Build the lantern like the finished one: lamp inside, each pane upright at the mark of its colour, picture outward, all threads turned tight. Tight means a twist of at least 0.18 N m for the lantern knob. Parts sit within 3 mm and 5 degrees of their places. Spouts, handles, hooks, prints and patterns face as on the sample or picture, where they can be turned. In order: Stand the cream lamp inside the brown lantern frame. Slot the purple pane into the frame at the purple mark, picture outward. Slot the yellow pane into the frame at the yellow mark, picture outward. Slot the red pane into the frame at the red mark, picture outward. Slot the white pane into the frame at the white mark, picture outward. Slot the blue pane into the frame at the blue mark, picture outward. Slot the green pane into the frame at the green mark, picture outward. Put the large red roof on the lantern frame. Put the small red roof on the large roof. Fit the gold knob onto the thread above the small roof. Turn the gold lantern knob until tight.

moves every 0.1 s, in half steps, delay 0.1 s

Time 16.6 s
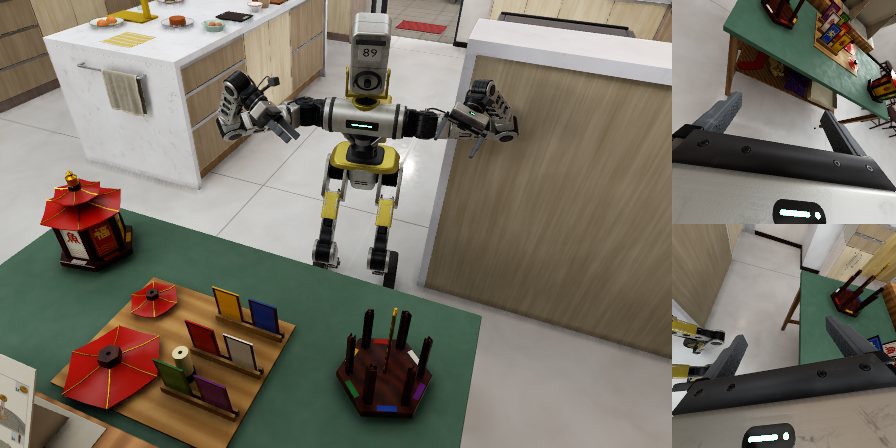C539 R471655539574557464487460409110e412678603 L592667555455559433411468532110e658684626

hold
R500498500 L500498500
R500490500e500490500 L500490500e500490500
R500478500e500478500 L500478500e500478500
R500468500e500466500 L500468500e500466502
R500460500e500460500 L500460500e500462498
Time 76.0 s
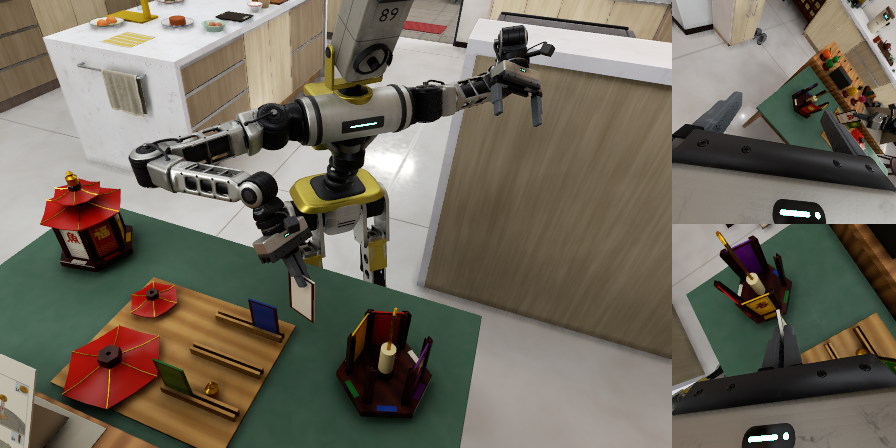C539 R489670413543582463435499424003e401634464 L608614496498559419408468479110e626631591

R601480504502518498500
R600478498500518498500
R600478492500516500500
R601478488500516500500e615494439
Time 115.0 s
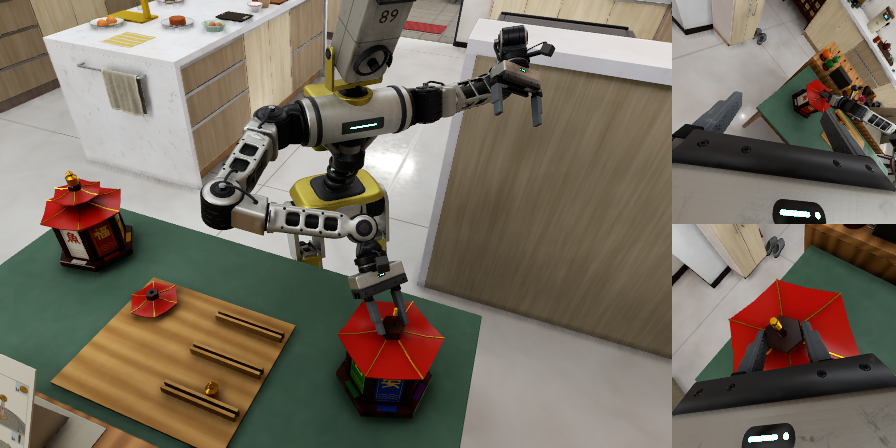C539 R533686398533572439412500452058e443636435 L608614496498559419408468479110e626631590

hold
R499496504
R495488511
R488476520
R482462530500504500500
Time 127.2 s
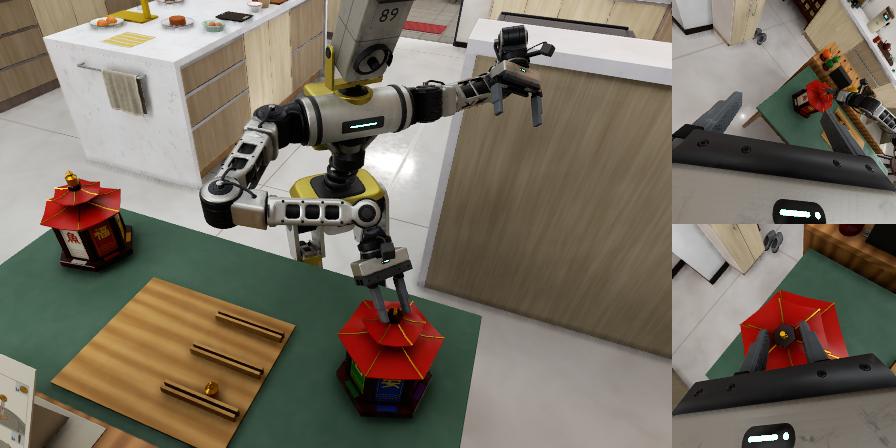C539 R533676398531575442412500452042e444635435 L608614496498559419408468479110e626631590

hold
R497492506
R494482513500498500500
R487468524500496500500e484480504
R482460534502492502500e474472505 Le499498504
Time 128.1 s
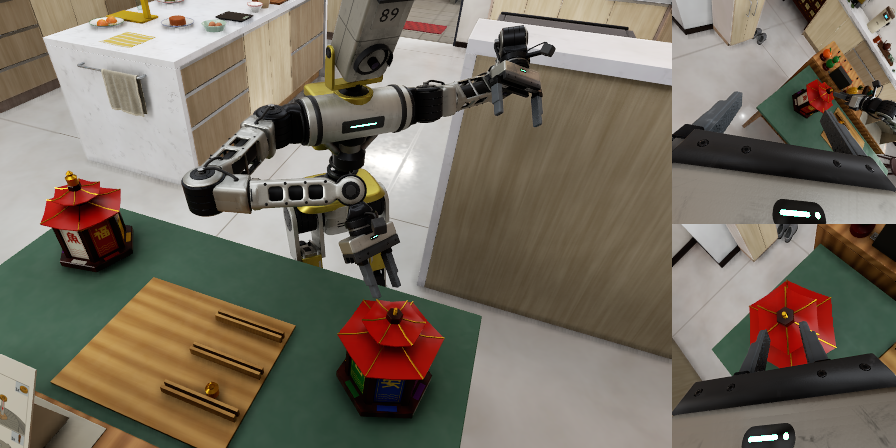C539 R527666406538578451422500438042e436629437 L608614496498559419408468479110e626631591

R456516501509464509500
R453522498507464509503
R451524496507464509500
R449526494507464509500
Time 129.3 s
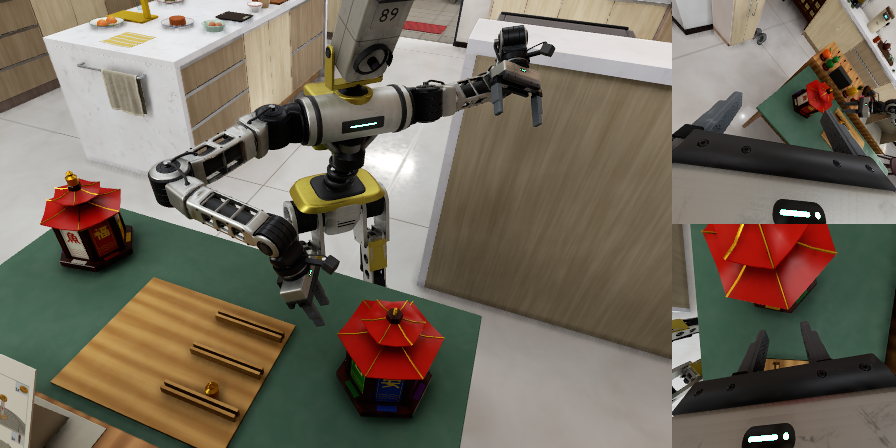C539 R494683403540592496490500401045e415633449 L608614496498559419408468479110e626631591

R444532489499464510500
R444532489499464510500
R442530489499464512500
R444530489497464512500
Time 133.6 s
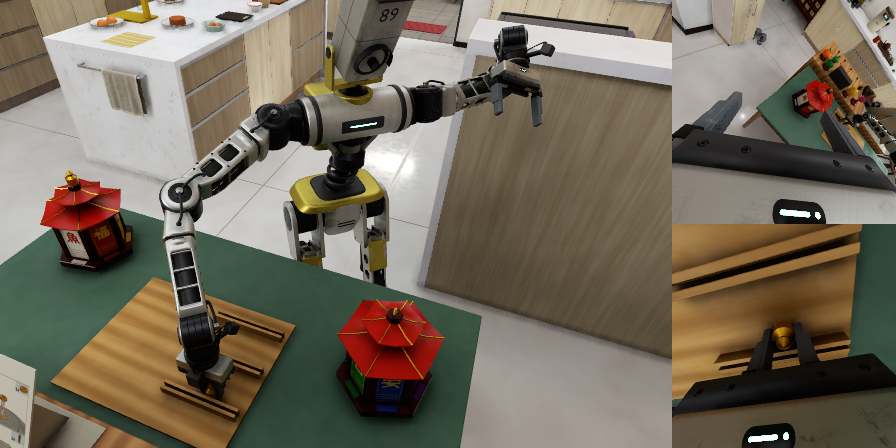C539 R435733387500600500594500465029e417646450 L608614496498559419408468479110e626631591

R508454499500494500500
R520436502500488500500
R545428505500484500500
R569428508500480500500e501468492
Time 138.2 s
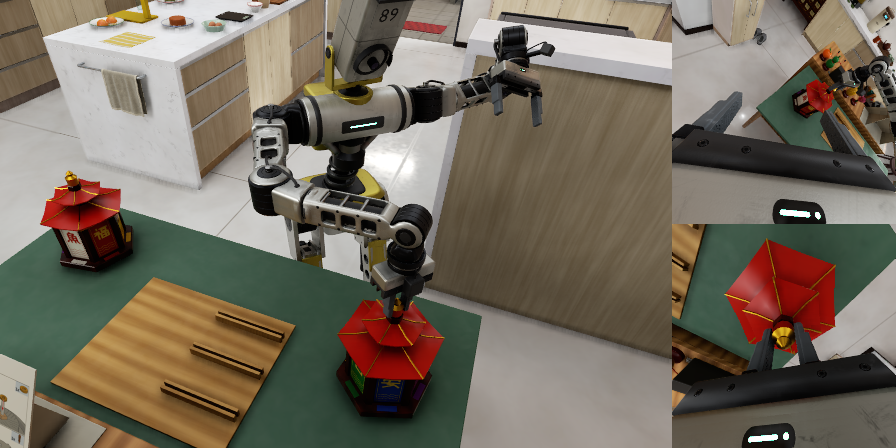C539 R532673399499600499589501546029e470625433 L608614496498559419408468479110e626631591

R500504498500578500500e500496500
R500504498500600500500
R500504498500610500500
R502504498498612500500
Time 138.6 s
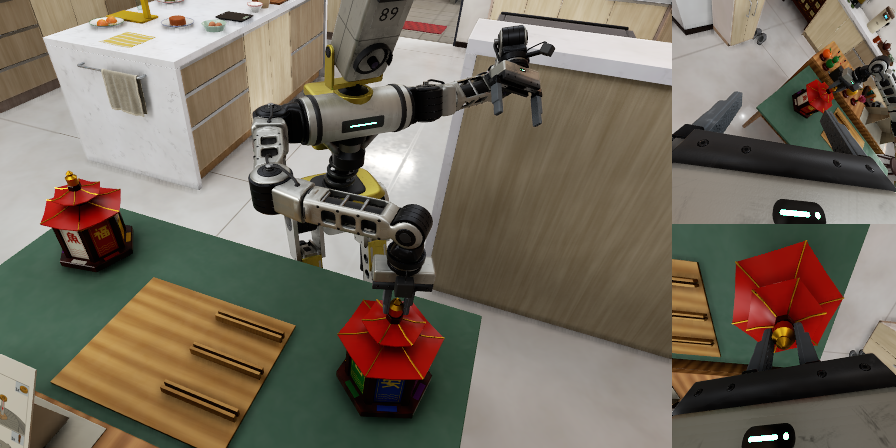C539 R532673399499600500599501487029e470624433 L608614496498559419408468479110e626630591

R502504498498612500500
R502504498498612500500
R502504498498612500500
R502504498498612498500
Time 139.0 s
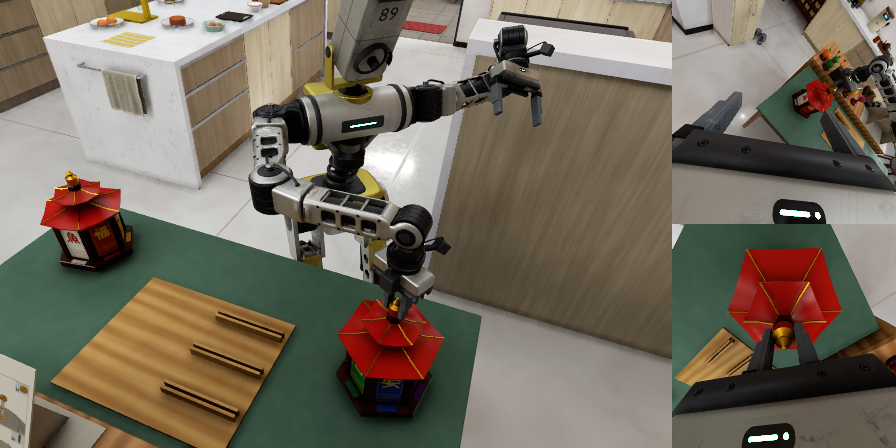C539 R532673399499600500549500413029e470624433 L608614496498559419408468479110e626630591

R502504498498612498500
R502504498498612500500
R502504498498612500500
R502504498498612500500
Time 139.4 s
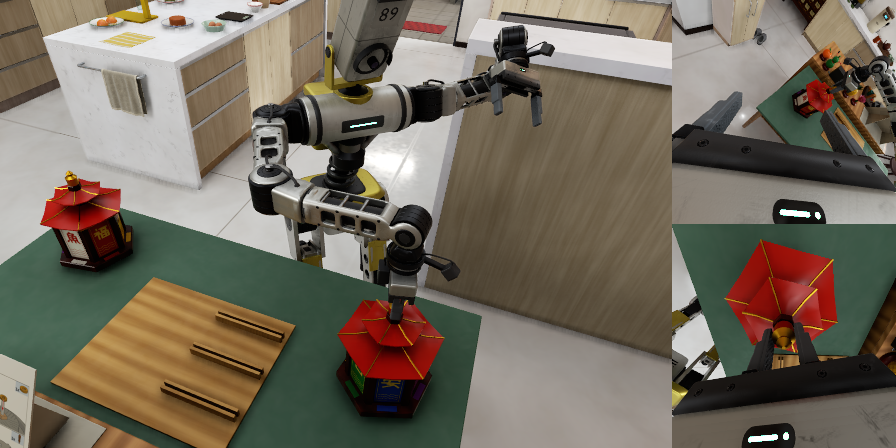C539 R532673399499600500479500402029e470625433 L608614496498559419408468479110e626630591

R502504498496612500500
R501504496496612500500
R501504496498614502500e502492502
R501504496498614502500
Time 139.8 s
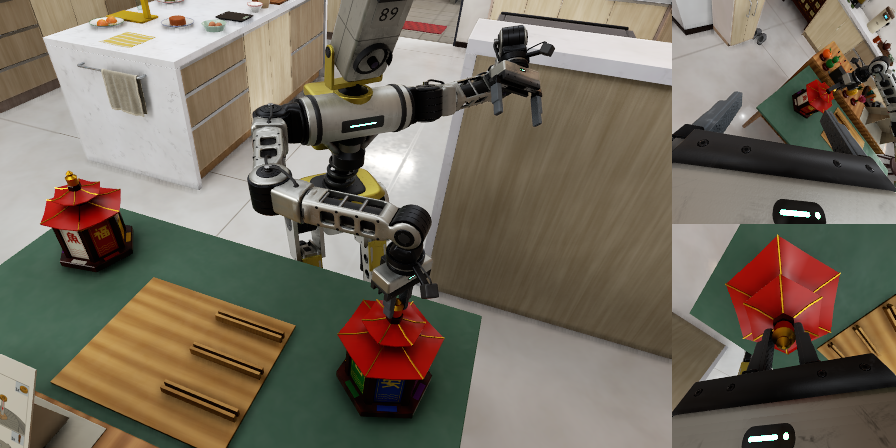C539 R532673399500600501414500449029e469625433 L608614496498559419408468479110e626630591

R501504496496612502500
R501504496498612502500
R501504496498612502500
R501504496498612502500
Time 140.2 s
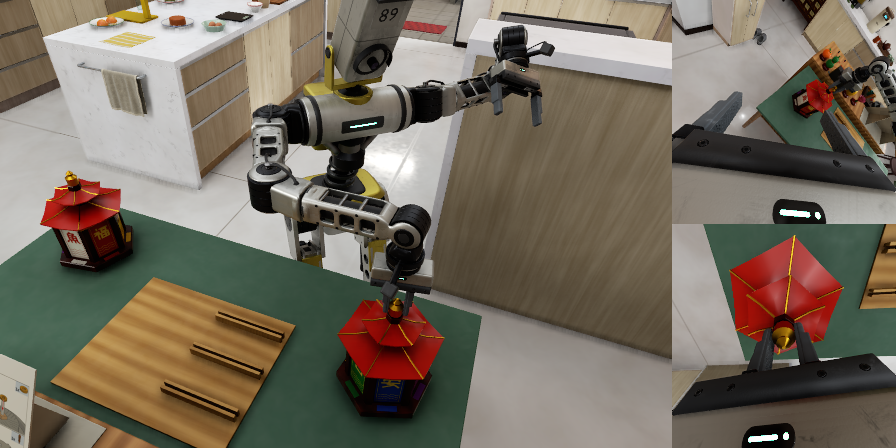C539 R532673399501600500404500528029e469624433 L608614496498559419408468479110e626631591

R500504496498612502500
R500504496500612502500
R500504496500612502500
R500504496500610502500
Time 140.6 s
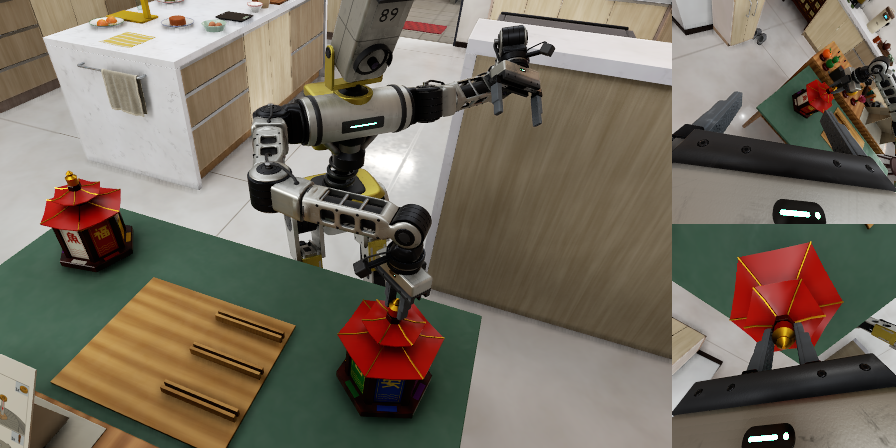C539 R532673399500600499455501590029e469623433 L608614496498559419408468479110e626631591

R500504498500590502500
R500504498500564500512
R500504498500536500500
hold
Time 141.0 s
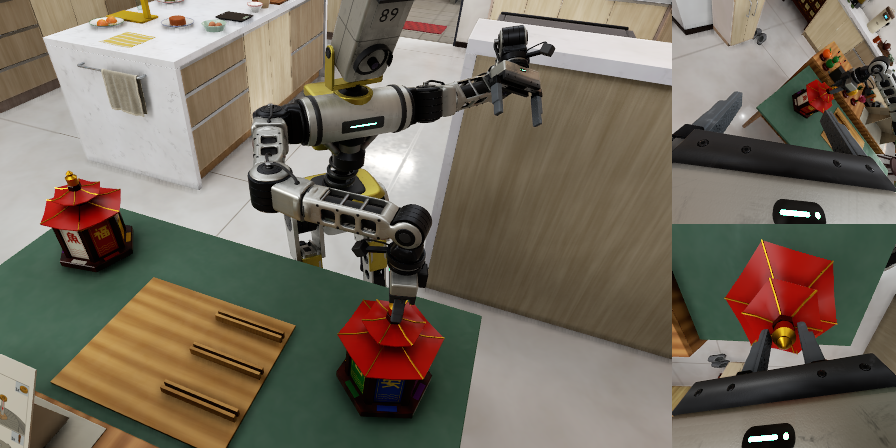C539 R532673399500600499512501599041e469623433 L608614496498559419408468479110e626631591

hold
R500500500500496500500
R500500500500478500500
R500500500500456500500
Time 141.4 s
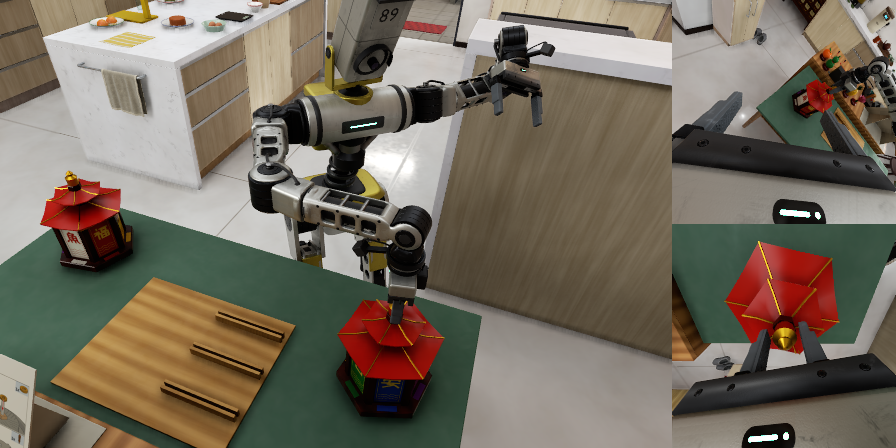C539 R532674399500600499512501599041e469623433 L608614496498559419408468479110e626631591

R500500500500428502500
R500500500502408502500
R502500500502398500500
R500500500500396500500
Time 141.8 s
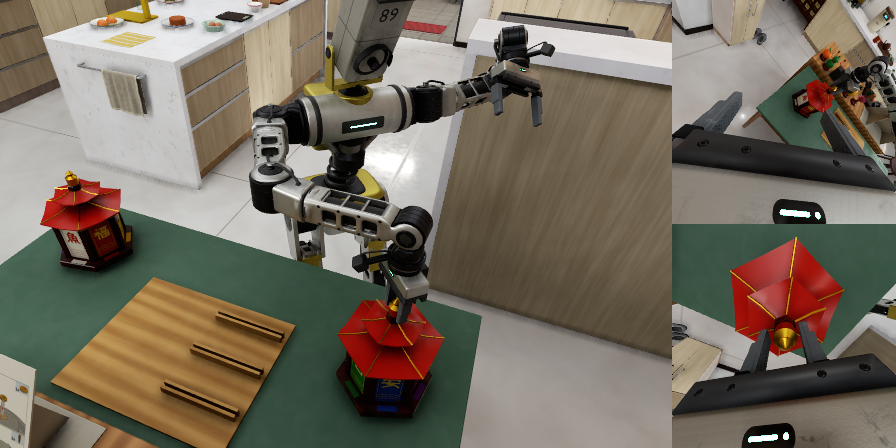C539 R532674399499600500456500590041e470624433 L608614496498559419408468479110e626631591

R500500500500396500500
R500500500500396500500
R500500500500396500500
R500500500500396500500
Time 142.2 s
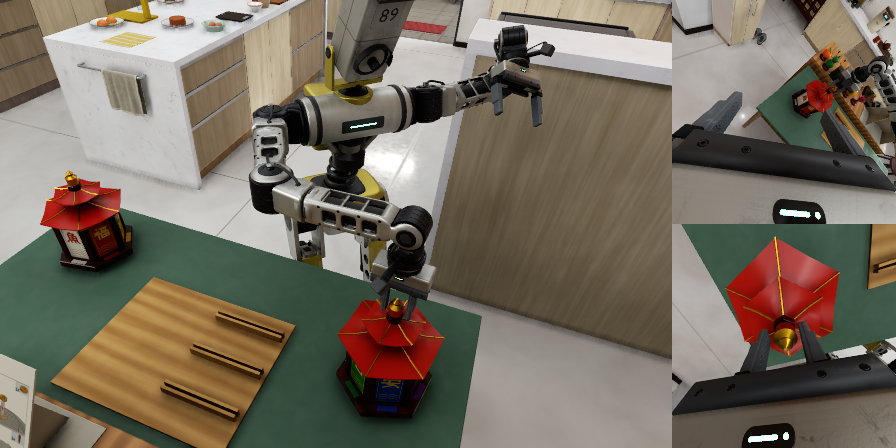C539 R533674399499600499406500534041e470624433 L608614496498559419408468479110e626631591

R500500500502394500500
R500500500502394500500
R500500500500396500500
R500500500500396500500
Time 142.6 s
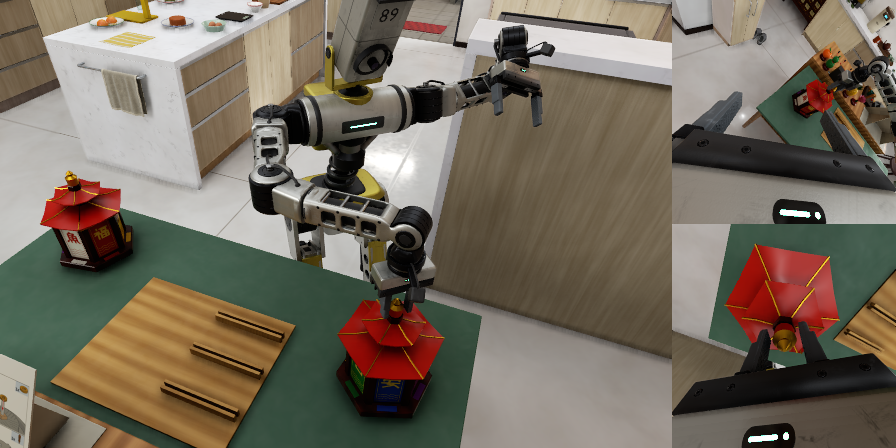C539 R533674399500600500409500458041e470624433 L608614496498559419408468479110e626631591

R500500500500396500500
R500500500500396500500
R500500500500396500500
R500500500500396500500
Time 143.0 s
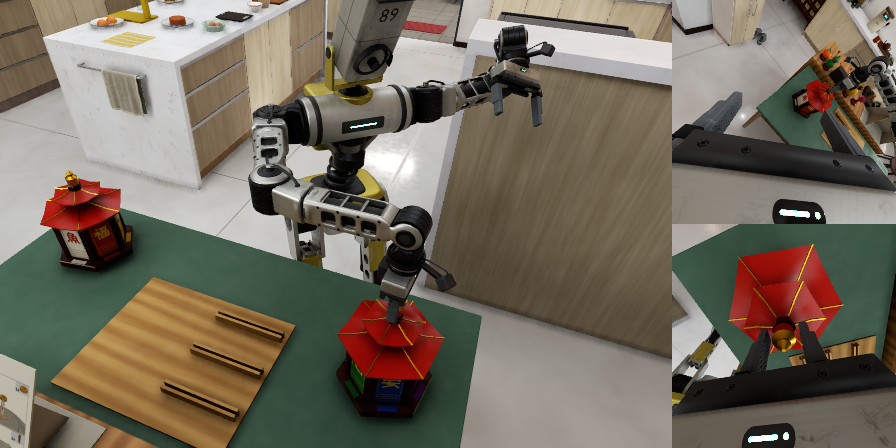C539 R533674399500600499465499406041e470624433 L608614496498559419408468479110e626631591

R500500500500396500500
R500500500500396502500
R500500500500396502500
R500500500502394500500
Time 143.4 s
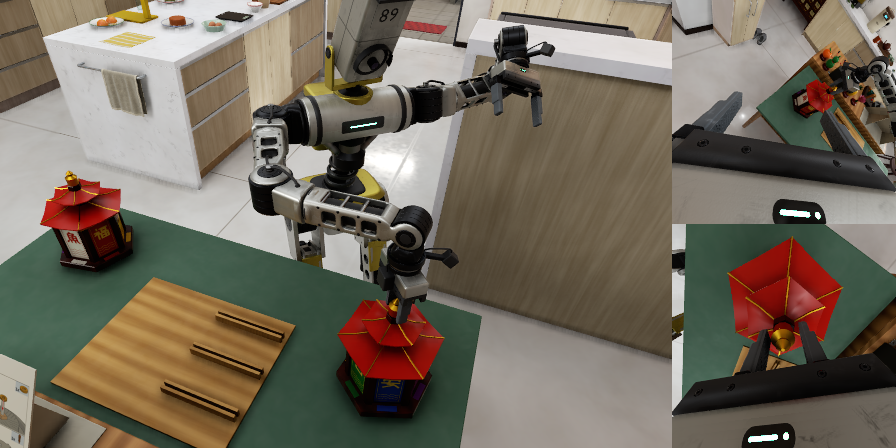C539 R533674399499600499540500409041e470625433 L608614496498559419408468479110e626631591

R498500500502394500500
R498500498500400500500
R500500500500418500500
R500500500500440500500
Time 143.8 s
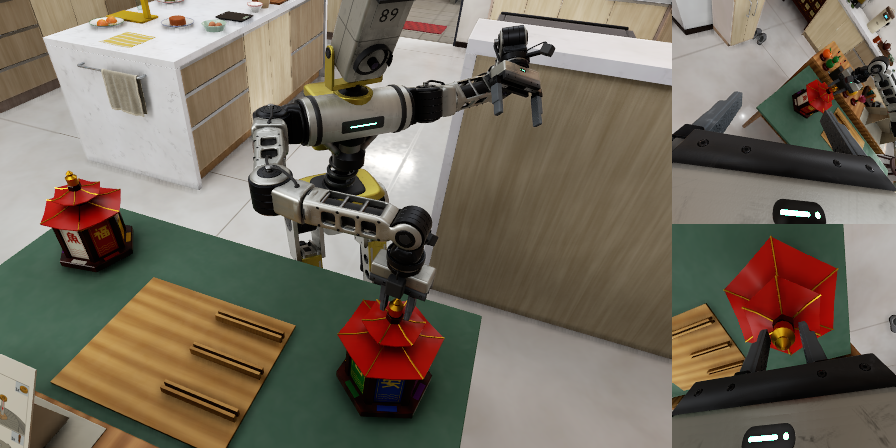C539 R532674398500600499592500461041e469625433 L608614496498559419408468479110e626631591

R500500500500468500500
R500500500500490500500
hold
R500500500500500500480
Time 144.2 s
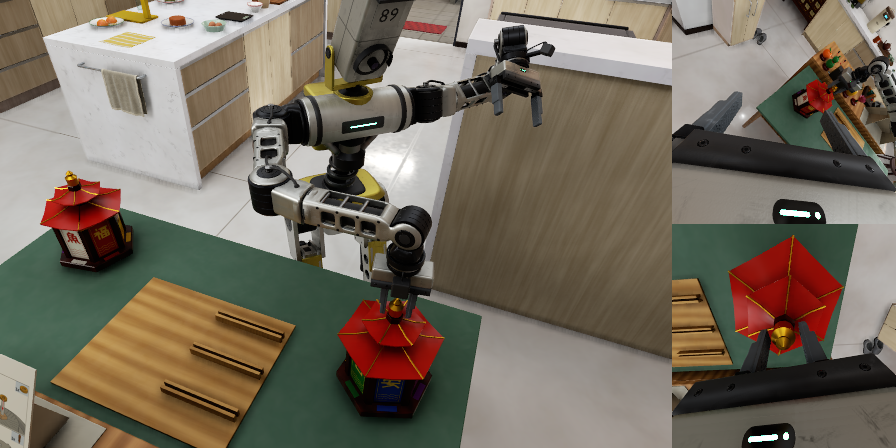C539 R532674399500600499598500480041e469625433 L608614496498559419408468479110e626631591

hold
R502500500
hold
R502500500500500500491
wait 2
R502500500500522500500
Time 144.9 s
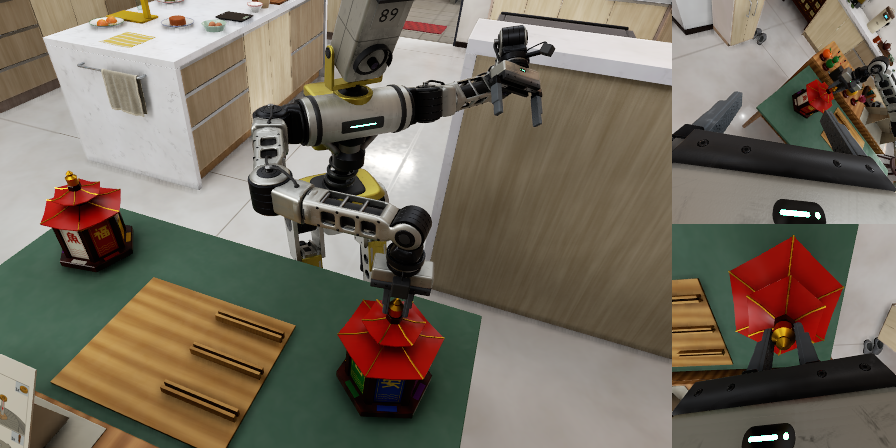C539 R532674399500600499598500480028e469625433 L608614496498559419408468479110e626631591

R502500500500548500500
R502500500500574500500
R502500500500594500500
R502500500500602500500
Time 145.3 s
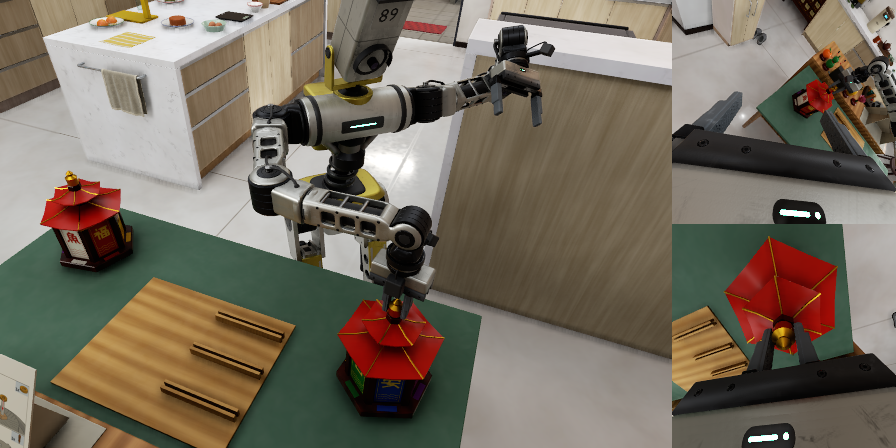C539 R532674399499600500582500443028e469625433 L608614496498559419408468479110e626631591

R502500500500606500500
R504500500498606500500
R504500498498606500500
R504500498498606500500
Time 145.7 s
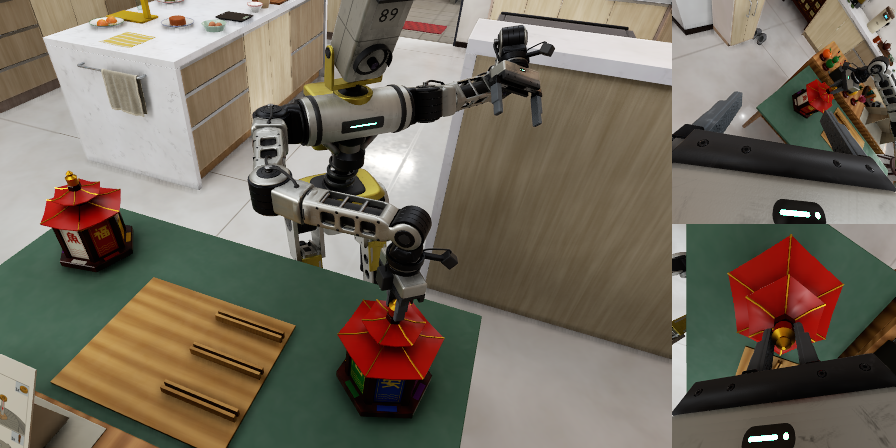C539 R532674399499600500510500400028e470625433 L608614496498559419408468479110e626631591

R504500498498606500500
R504500498498606500500e498492502
R503500496498606500500
R503500496498606500500
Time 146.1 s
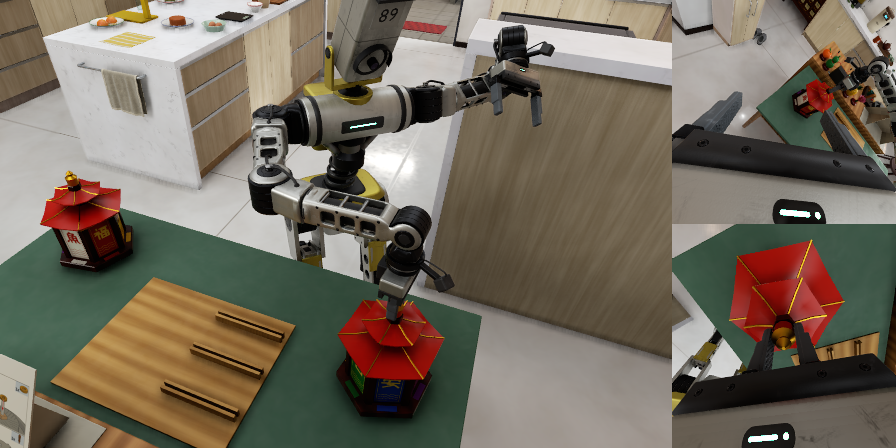C539 R532674399499600500445500416028e469625433 L608614496498559419408468479110e626631591

R501500496498606500500
R501500496496606500500
R501500496496606500500
R501500494498606502500
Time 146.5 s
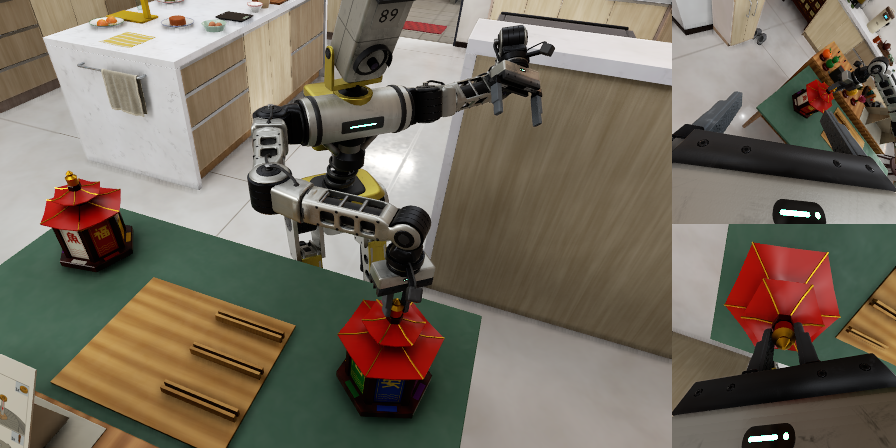C539 R532674399500600500402500479028e469624433 L608614496498559419408468479110e626631590

R501500494498608502500
R500500496498608502500
R500500496498606502500
R500500496498606502500
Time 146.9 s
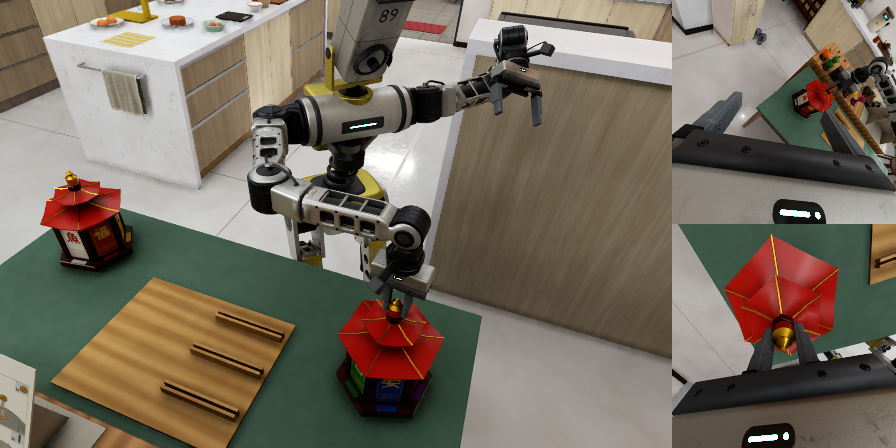C539 R533674399500600500416500554028e469624433 L608614496498559419408468479110e626631590

R500500496498606502500
R500500496500606502500
R500500496500602502500
R500500496500586502500
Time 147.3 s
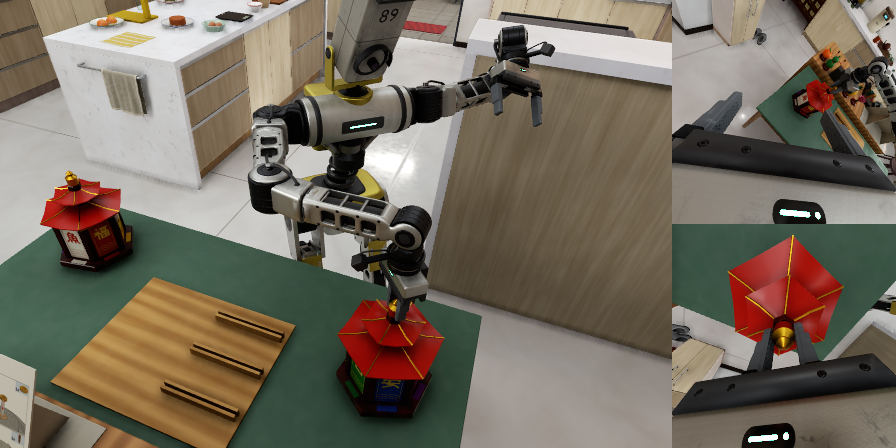C539 R533674399500600499477501597028e469624433 L608614496498559419408468479110e626631590

R500500496500562502512
R498500498500534500500
hold
R500500500
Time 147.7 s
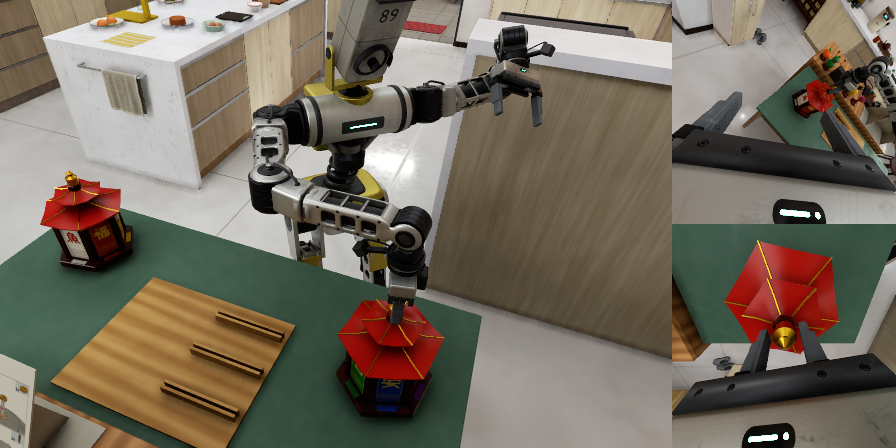C539 R532674399500600499515501599040e469624433 L608614496498559419408468479110e626631590

R500500500500496502500
R500500500500478502500
R500500500500456500500
R500500500500430500500
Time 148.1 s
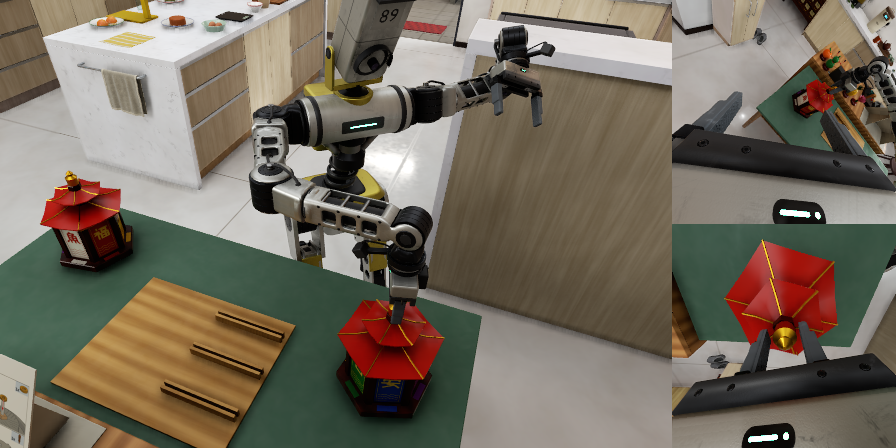C539 R532674399499600499504501600040e470624433 L608614496498559419408468479110e626631590

R500500500500408500500
R500500500502398500500
R500500500502396500500
R500502500500396500500
